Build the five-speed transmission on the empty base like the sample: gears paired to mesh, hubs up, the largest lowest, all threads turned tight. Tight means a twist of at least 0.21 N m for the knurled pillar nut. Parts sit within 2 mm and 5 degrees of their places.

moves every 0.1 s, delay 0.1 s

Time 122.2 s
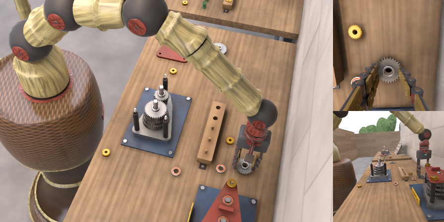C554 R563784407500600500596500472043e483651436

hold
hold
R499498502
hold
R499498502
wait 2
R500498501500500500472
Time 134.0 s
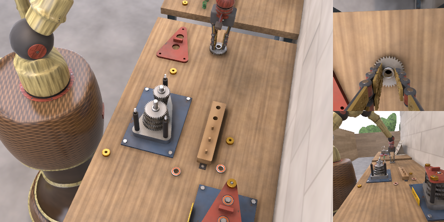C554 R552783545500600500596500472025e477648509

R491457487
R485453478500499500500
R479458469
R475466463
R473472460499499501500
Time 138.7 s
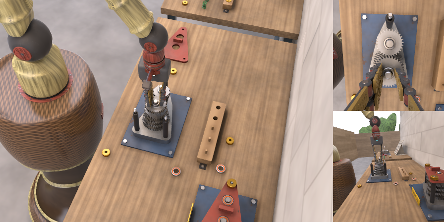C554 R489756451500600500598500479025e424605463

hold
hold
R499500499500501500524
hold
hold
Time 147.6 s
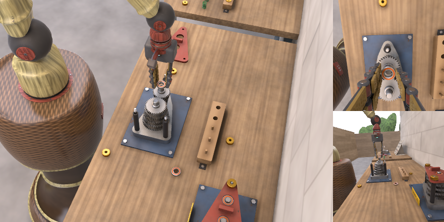C554 R493750466500600500596500472030e423603467

R499504499
hold
hold
R498500500500500500513
R498499500
hold
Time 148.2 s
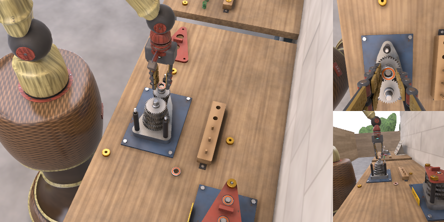C554 R494752466500600500596500472030e424604467

R499499499
R499498499
hold
hold
hold
hold
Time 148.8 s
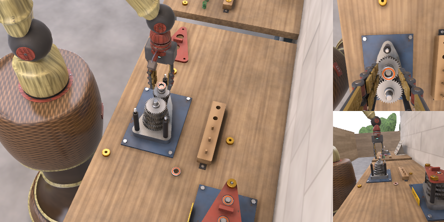C554 R493752466500600500596500472043e424604467

hold
R499495499500500500477
R498492499
hold
hold
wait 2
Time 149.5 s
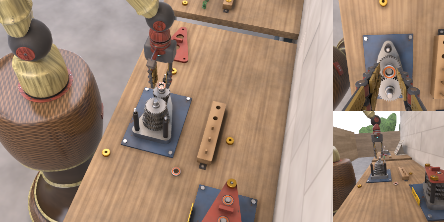C554 R493750466500600500596500472030e423603467

hold
R499498499
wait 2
R499500499
R499501500
R498503500
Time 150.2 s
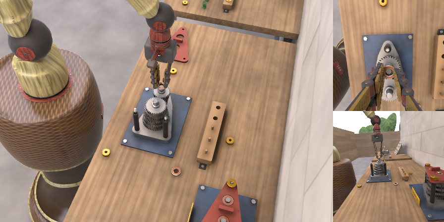C554 R493750466500600500596500472020e423603467

R498506500
R497509499
R497512499
R496513499
R496515499
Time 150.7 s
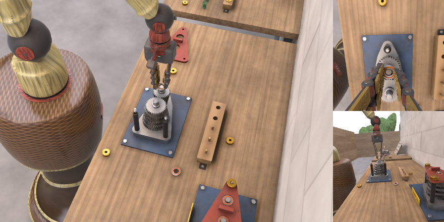C554 R493752466501600500596499472020e424604467

R496515499
R496516499
R495515499
R495515499
hold
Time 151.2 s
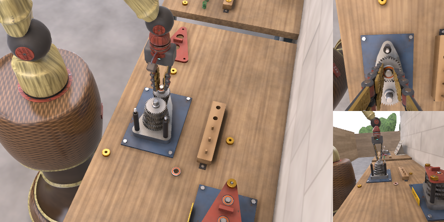C554 R493754466501600500596499473020e426605467

hold
R496510499500500501529
R497507500
R498503500
R499497499
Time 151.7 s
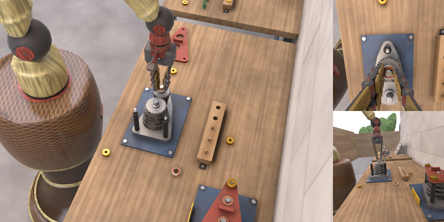C554 R493754466500600500596500472020e426605467

R499490499
R498481498
R498469492
R501462484
R505468470
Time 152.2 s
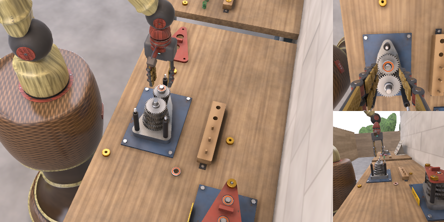C554 R494745464500600500596500473049e420602467

R508481457
R510496448
R510506446
R509513446
R509516447
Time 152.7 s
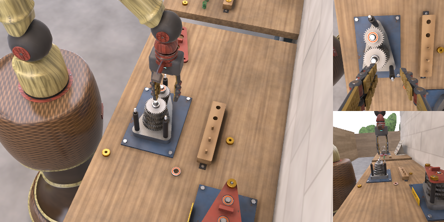C554 R498740442500600501596501473049e421602462

R508521449
R507525451
R507530454
R507534457
R506540463
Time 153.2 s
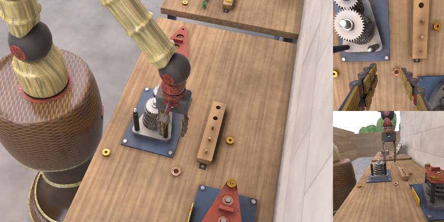C554 R503753416499600501596501472049e435608449

R505544469
R503548478
R502548485
R500544492
R499536497
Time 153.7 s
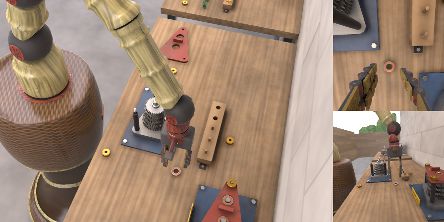C554 R506777403499600501596501473049e450622436

R499526500
R498516501
R499507501
hold
hold
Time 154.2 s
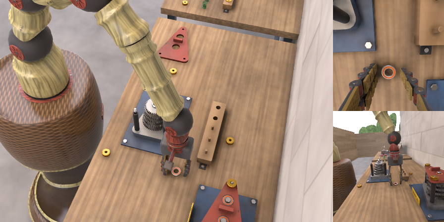C554 R505787403500600500596500473049e456629432

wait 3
R498498502
hold
R499498502
hold
hold
R499499501500500500472
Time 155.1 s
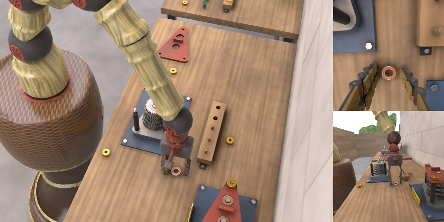C554 R505787403500600500596500473049e456629432

R500500501
hold
hold
hold
hold
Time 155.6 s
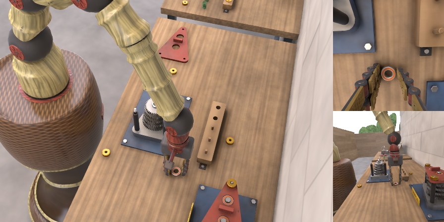C554 R506787404500600500596500473032e457630432

hold
hold
hold
R499490501
R498480502
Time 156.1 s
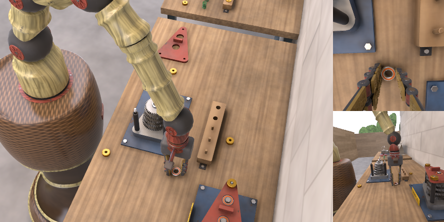C554 R506787404500600500596501473030e457630432

R498464504
R497453507
R496445511
R492446518
R490449525
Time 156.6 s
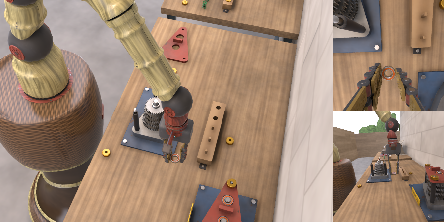C554 R504767407500600500596500472030e447619439

R488454533
R486460539
R484467545501500500500
R482475549
R481480551
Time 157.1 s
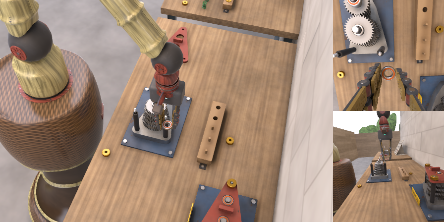C554 R498746425501600499596499472030e429606453

R481487552
R482494550
R486506539
R490516527
R495519513
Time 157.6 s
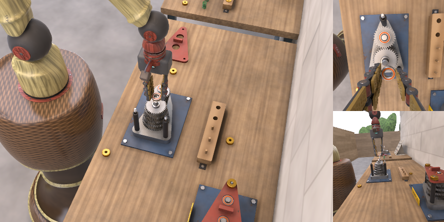C554 R489744449501600499596499472030e416601463

R497515505
R498507500
hold
hold
hold
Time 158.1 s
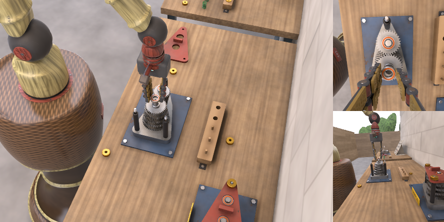C554 R488750451500600500596500472030e419603463

hold
hold
R500499499
hold
hold
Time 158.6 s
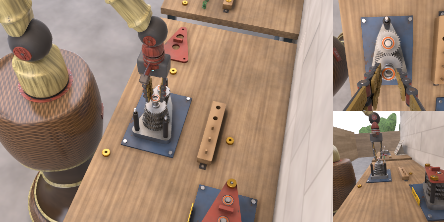C554 R489750451500600500596500472030e419603463

R499499499
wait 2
R499500500
R499502500
R499505499
R499506499
hold
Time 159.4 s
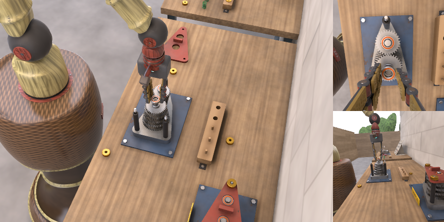C554 R489751451500600500596500472030e421603463

hold
R499500500500500500513
hold
R499499500
hold
hold
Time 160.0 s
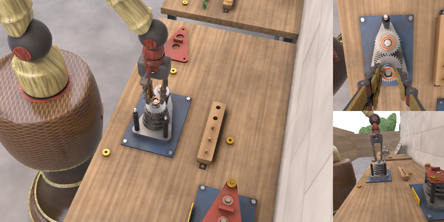C554 R489752451500600500596500472030e421604463

hold
hold
hold
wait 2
R498494499500500500477
R498491499
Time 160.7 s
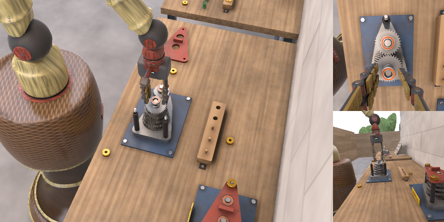C554 R489752451500600500596500472043e421604463

R498492500
hold
hold
hold
hold
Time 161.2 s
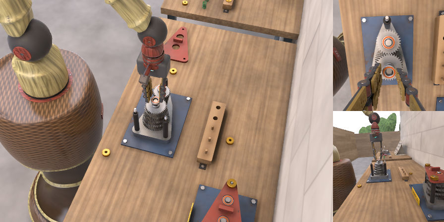C554 R488750451500600500596500472025e419603463

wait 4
R499498499
hold
hold
hold
R499500500
R499502500
R498504500
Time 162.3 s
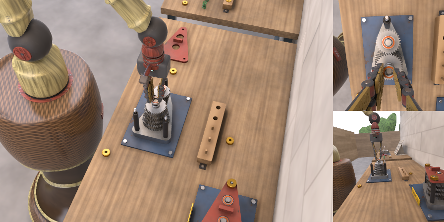C554 R488750451500600500596500472020e419603463

R498505500
R497509500
R497511500
R496512500
R496514500
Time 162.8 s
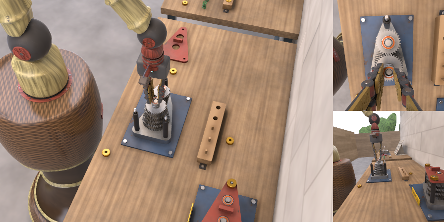C554 R488752451501600500596499472020e420603463

R496515500
R496515500
R496514500
R495514500
hold
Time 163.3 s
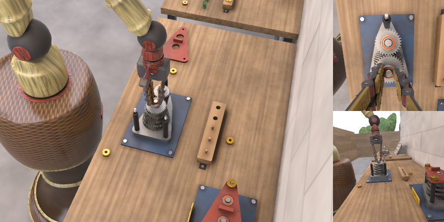C554 R488754451501600500596499472020e422604463

hold
R496510500500500501509
R497507500
R497503500501500501500
R498497500
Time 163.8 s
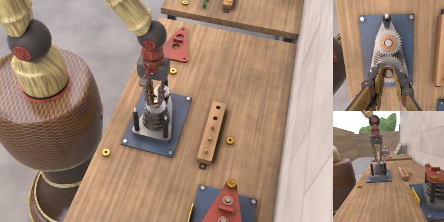C554 R488754451501600499596499472021e422604463

R498490500501501500500
R499481502500503500500
R500472510500508500500
R502468521500514500500
R506476534500517500500
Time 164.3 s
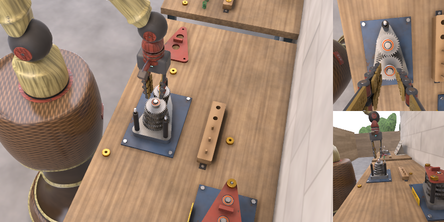C554 R489746454500600500594500465029e417602464

R509489545500518500500
R511501551501519500500
R510507551501519500500
R509510550502519500500
R509510550502519500500
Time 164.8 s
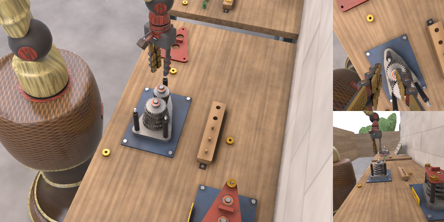C554 R494743477500600499577499436029e417601470

R509511550502519500500
R509511551501519500500
R509511550501519500500
R510511550501519500500
R510511550502519500500
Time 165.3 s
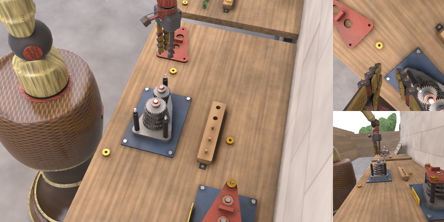C554 R499749504500600499551499414029e428605479

R509511550502519500500
R509511549502520500500
R509512549501520500500
R510513550501519499500
R510515550501519499500
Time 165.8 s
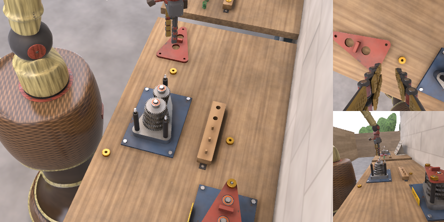C554 R504755530500600499518499402029e438611492

R509518547502519500500
R508523544502519500500
R507532537501519499500
R506538530501518499500
R503539518501515500500
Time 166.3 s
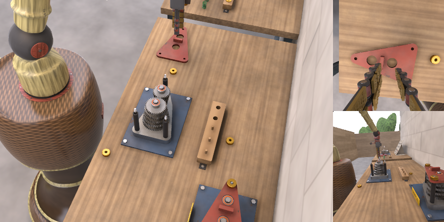C554 R509768553500600499484499401029e448622507

R501535507501511500500
R499526501
R499517499501502499500
R499507499
hold
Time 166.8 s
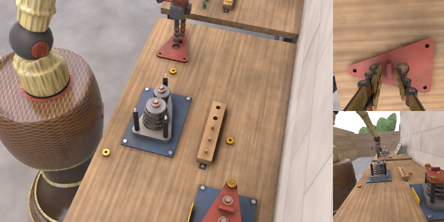C554 R510783556500600499471499404029e455633515

hold
hold
R500500498501500500470
R501500497
R500500497500499500500
hold
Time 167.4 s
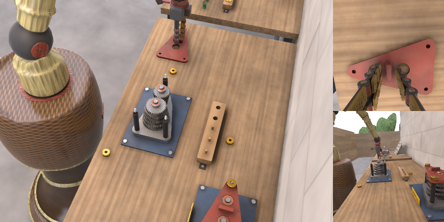C554 R510783556500600500471500404029e456633515

hold
hold
hold
hold
hold
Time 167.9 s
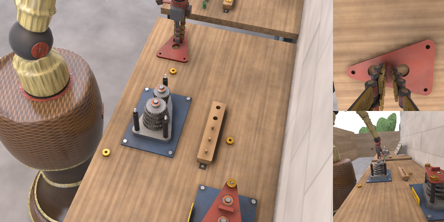C554 R510784556500600500472500404012e456633515

hold
hold
R499497498
hold
hold
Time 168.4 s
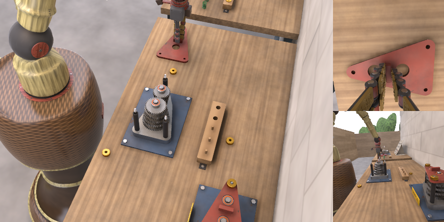C554 R510784556500600500472500404011e456633515

hold
R499488498
R499478497
R499462494
R497450488
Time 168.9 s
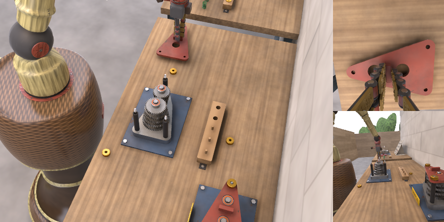C554 R510778555500600500472500404011e454631513

R495445479
R493449470
R492456461
R491462455
R489470450
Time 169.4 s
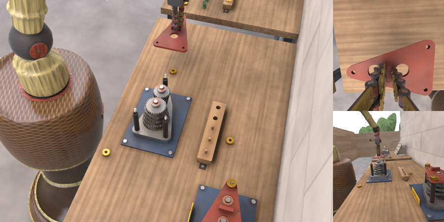C554 R507754541501600501472501404011e442615500

R488475447
R488480444
R488483443
R488487442
R488490442
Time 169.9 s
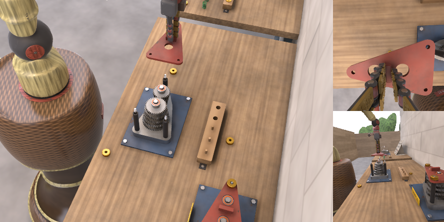C554 R502744514500600501472501404011e429606483

R488492441
R487493441
R487494441
R488495441
R488495441
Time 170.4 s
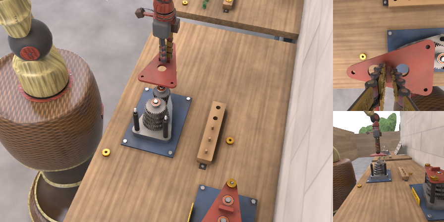C554 R496741484500600501472501404011e419602472

R488496443
R490499450
R492503460
R495508476
R497510489
